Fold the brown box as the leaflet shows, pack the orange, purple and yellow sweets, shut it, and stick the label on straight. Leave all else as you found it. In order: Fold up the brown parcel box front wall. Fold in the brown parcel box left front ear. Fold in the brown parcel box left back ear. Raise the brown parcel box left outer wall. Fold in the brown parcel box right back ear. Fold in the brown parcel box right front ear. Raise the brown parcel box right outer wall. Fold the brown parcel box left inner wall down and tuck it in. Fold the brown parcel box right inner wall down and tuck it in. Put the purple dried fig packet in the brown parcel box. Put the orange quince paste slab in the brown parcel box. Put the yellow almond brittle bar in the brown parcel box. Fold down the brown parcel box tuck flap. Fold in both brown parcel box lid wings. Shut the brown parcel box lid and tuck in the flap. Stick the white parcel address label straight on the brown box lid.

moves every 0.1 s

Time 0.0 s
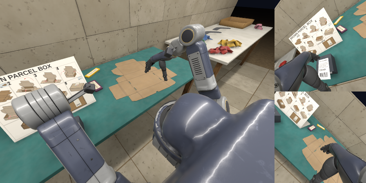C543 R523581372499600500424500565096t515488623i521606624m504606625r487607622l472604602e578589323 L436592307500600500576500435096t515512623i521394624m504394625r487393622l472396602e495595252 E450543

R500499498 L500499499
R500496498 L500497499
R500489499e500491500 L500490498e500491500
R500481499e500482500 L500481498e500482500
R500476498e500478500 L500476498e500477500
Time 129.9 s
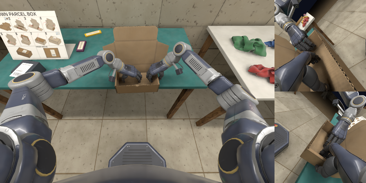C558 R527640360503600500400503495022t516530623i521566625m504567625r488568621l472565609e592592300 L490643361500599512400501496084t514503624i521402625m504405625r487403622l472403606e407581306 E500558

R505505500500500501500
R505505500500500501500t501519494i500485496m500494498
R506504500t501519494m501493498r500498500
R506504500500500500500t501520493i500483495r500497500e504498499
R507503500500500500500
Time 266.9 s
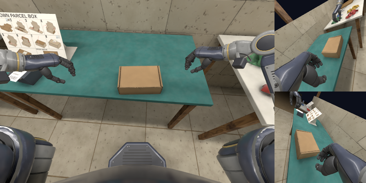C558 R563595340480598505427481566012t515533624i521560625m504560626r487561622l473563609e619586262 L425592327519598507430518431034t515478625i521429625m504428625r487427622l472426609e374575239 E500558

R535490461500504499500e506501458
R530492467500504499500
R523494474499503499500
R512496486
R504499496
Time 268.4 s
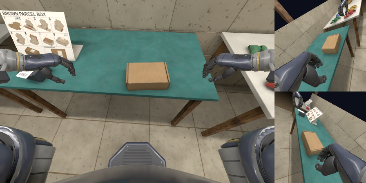C558 R575592327482598506430482569012t515533624i521560625m504560626r487561622l473563609e622587246 L425591327519598506430518431034t515478625i521429625m504428625r487427622l472426609e376575240 E500558

B476542496
B474547496
B472551496
B470554496
B468557495
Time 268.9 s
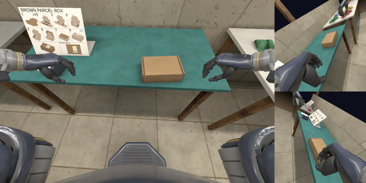C558 R575592327482598506430483569012t515533624i521560625m504560626r487561622l473563609e621587245 L425592327519598506430518431034t515478625i521429625m504428625r487427622l472426609e374575239 E500558

R499499499 B466560495
B465561495
B465562495
B465563494
B465562494
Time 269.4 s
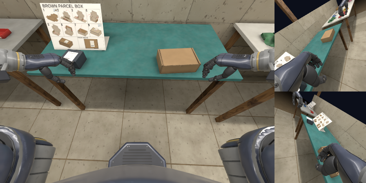C558 R575592327482598506430483569012t515533624i521560625m504560626r487561622l473563609e624587247 L425592327519598506430518431034t515478625i521429625m504428625r487427622l472426609e377575241 E500558

B466561495
B466560496
B467558495
B469556495
B471553496
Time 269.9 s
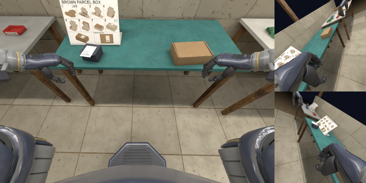C558 R575591327482598506430483569012t515533624i521560625m504560626r487561622l473563609e624587247 L425592327519598506430518431034t515478625i521429625m504428625r487427622l472426609e377575241 E500558

B473548496
B475544496
B477540496
B480534497
B484529498
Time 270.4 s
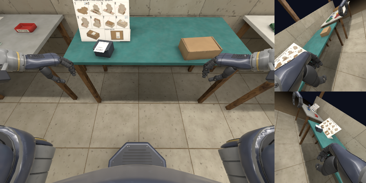C558 R575591327482598506430483569012t515533624i521560625m504560626r487561622l473563609e621587246 L425592327519598506430518431034t515478625i521429625m504428625r487427622l472426609e375575240 E500558

B487523498
B490517498
B494511499
L502499499500500501500 B497506500
hold
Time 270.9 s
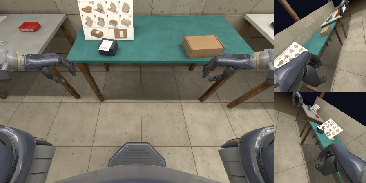C558 R575591327482598506430483569012t515533624i521560625m504560626r487561622l473563609e621587245 L425592327519598506430518431034t515478625i521429625m504428625r487427622l472426609e374574240 E500558

hold
hold
hold
hold
L501503507503498499500t500499500i500501500m500501500r500505500l500505500
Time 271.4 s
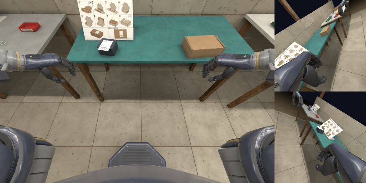C558 R575592327482598506430483569012t515533624i521560625m504560626r487561622l473563609e621587245 L425592327518598507431518430034t515478625i521429625m504428625r487427622l472426609e374574239 E500558

L502508516507495497500t500491498i500505499m500503499
L503512523510492495500t500496500i500504500m500504500r500503500l500503500
L504513528513491495500t500492498i500504499m500503499r500501500l500501500e509526500
L504514530514490495500t501485496i500508498m500505499e511528501
L504515530514490494500t500498500i500501500m500501500e513529502
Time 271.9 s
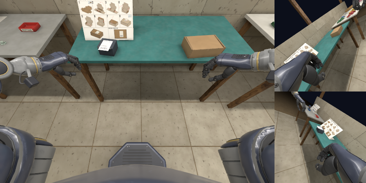C558 R575592327482598506430483569012t515533624i521560625m504560626r487561622l473563609e621587245 L427599343524592530444539426014t516465622i521437624m504434624r487432622l472430609e378586240 E500558

L504515530514490494500t500495499i500503500m500502500
L504515531514490495500t499510503i500496502m500498501
L505515531513490495500i500497501
L505515531513490494500
L504515531514490494500e523530507
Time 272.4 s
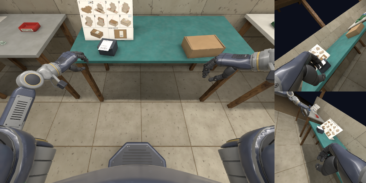C558 R575592327482598506430483569012t515533624i521560625m504560626r487561622l473563609e621587245 L429606361526579556463562430025t515473624i521433626m504433625r487432622l472430609e388603243 E500558

L505516531514490495500e525528509
L505516531514490495500e528528511
L506516531514490495500e531528513
L505515530513490495500
L504514530513490495500
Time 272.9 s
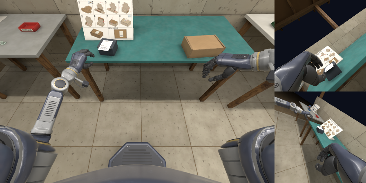C558 R575592327482598506430483569012t515533624i521560625m504560626r487561622l473563609e621587245 L432614379521560578482580443025t515473625i521433626m504432625r487432622l472430609e403618249 E500558

L503513526511491495500
L504512519509493496500
L502507510506496498500
hold
hold
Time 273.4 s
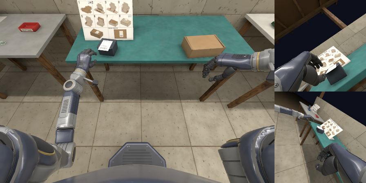C558 R575592327482598506430483569012t515533624i521560625m504560626r487561622l473563609e621587245 L433618387517550585490587451025t515473625i521433626m504432625r487432622l472430609e423628255 E500558

hold
L499499499
hold
hold
L499499499
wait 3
L501503507i500501500m500501500r500501500l500501500
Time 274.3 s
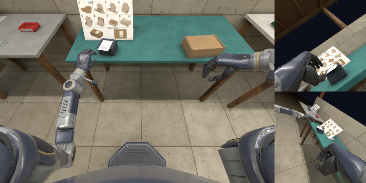C558 R575592327482598506430483569012t515533624i521560625m504560626r487561622l473563609e621587245 L433618387517550585490587451025t515473625i521433626m504432625r487432622l472430609e423628255 E500558

L503507515
L505510523
L504512527t500499500
L505512528
L505511526500499500500
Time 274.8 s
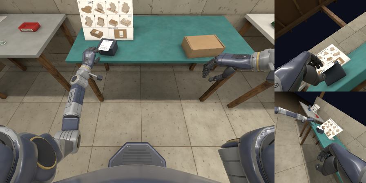C558 R575592327482598506430483569012t515533624i521560625m504560626r487561622l473563609e621587245 L435624401517550585490587451024t515473625i521434626m504433625r487433622l472431609e426626267 E500558

L504509524
L503507522
L503504520
L503502518
L503500517
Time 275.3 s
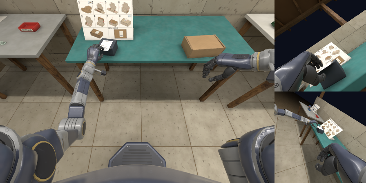C558 R575592327482598506430483569012t515533624i521560625m504560626r487561622l473563609e621587245 L437628413516550585490587451024t515472625i521434626m504433625r487433622l472431609e430622280 E500558

L504500515
L503499512
L501499509
L500499505
hold
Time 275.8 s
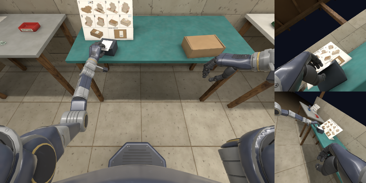C558 R575592327482598506430483569012t515533624i521560625m504560626r487561622l473563609e621587244 L439628419516550585490587451024t515472625i521434626m504433625r487433622l472431609e432618287 E500558

hold
Lt500495500i500505500m500504500r500505500l500504500
Li500506500m500505500r500506500l500505500
Lt500495500i500506500m500505500r500506500l500505500
Lt500495500i500506500m500505500r500506500l500505500
Lt500495500i500506500m500505500r500506500l500505500
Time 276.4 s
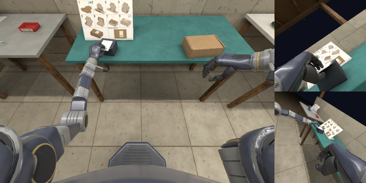C558 R575592327482598506430483569012t515533624i521560625m504560626r487561622l473563609e621587245 L439628419516550585490587451012t515467625i521440626m504439625r487440622l472437609e432618287 E500558

Lt500495500i500506500m500505500r500506500l500505500
Lt500495500i500507500m500505500r500506500l500505500
Lt500495500i500505500m500505500r500506500l500505500
Lt500494500i500501499m500505500l500505500
Lt500495498i500506498m500501499r500506499l500508500
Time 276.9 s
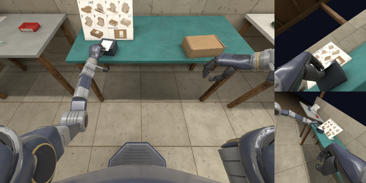C558 R575592327482598506430483569012t515533624i521560625m504560626r487561622l473563609e621587245 L439627419516550585490587451002t515463626i521446627m504446626r487448622l472444609e432619287 E500558

Lt501489496i500508497m500501498r501503499
Lt502484493i499510496m500502497r501503499
Lt502482493i499508497m500502499r501503499
Lr500502499
Lr500503499
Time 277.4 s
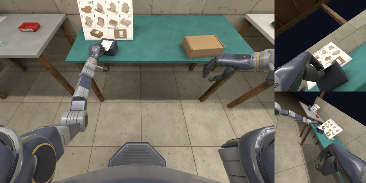C558 R575592327482598506430483569012t515533624i521560625m504560626r487561622l473563609e621587245 L439627419516549586490587452000t515461624i521449626m504447624r487450622l472451609e432618287 E500558

L499502499t501485495
L499499498
L499496497m501502499
L499492496
L498486493r501504498
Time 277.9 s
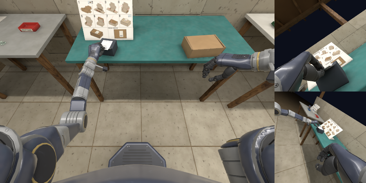C559 R575592327482598506430483569012t515533624i521560625m504560626r487561622l473563609e620587244 L439625418516550585490587451000t515460624i521449626m504448624r487450622l472451609e431619286 E500558

L498481490
L497477491
L498473492
L498470492t503486495i500504498m500504498
L498468492
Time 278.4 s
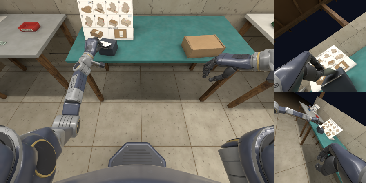C558 R575592327482598506430483569012t515533624i521560625m504560626r487561622l473563609e621587245 L438614415516550585490587451000t514460624i521451625m505447624r488453621l472451609e423619282 E500558

L498468492
L498473492
L498479493
L499489496
L500496498
